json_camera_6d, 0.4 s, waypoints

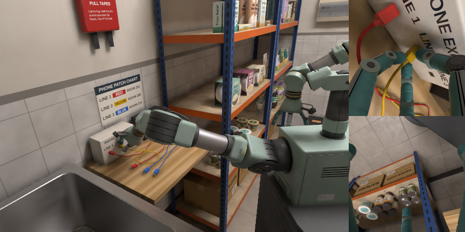R 526 58 1036, 6 92 39, -100 5 3, 142, tips 0 -82 147, 71 41 147, -71 41 147. L -238 147 1080, -53 53 66, -63 -77 12, 14, tips 0 23 147, 10 -5 147, -9 -5 148. Base. Camera 600, -6 -92 -39
{"right": {"position": [0.526, 0.058, 1.036], "rotation": [-0.007, 0.387, -0.922, -0.998, 0.054, 0.031], "gripper": 0.142, "thumb": [0.000, -0.082, 0.147], "index": [0.071, 0.041, 0.147], "middle": [-0.071, 0.041, 0.147]}, "left": {"position": [-0.238, 0.147, 1.080], "rotation": [-0.571, 0.350, -0.743, -0.625, -0.772, 0.117], "gripper": 0.014, "thumb": [0.000, 0.023, 0.147], "index": [0.010, -0.005, 0.147], "middle": [-0.009, -0.005, 0.148]}, "base": [0.000, 0.000, 0.000]}

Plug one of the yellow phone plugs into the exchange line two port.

{"right": {"position": [0.526, 0.058, 1.036], "rotation": [-0.007, 0.388, -0.922, -0.998, 0.054, 0.030], "gripper": 0.142, "thumb": [0.000, -0.082, 0.147], "index": [0.071, 0.041, 0.147], "middle": [-0.071, 0.041, 0.147]}, "left": {"position": [-0.236, 0.144, 1.080], "rotation": [-0.573, 0.345, -0.743, -0.621, -0.775, 0.118], "gripper": 0.051, "thumb": [0.000, 0.029, 0.147], "index": [0.030, -0.018, 0.145], "middle": [-0.030, -0.018, 0.145]}, "base": [0.000, 0.000, 0.000]}
